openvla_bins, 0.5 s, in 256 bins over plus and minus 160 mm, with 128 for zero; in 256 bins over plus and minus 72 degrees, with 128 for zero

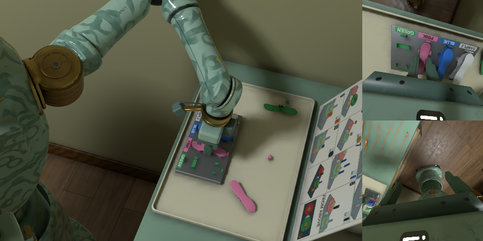R -285 241 852, 0 62 79, -88 38 -29, 110. L 69 63 1299, -7 60 80, 31 -75 59, 18. Base. Camera 1096, 0 -62 -79

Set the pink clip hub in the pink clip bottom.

128 128 128 128 128 128 255 128 126 126 128 128 128 76 128 128 128
